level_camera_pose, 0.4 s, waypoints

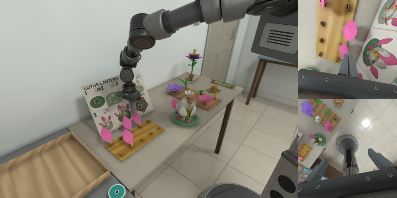R 594 9 928, 0 100 0, 99 0 16, 110. L -82 526 805, 14 98 -14, -71 20 68, 1. Base. Camera 623, 0 49 87, 100 0 0
R649502482500600500599500516110 L480631451514598486429520568001 B500500500

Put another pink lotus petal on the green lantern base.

L482619452514598486432520570000
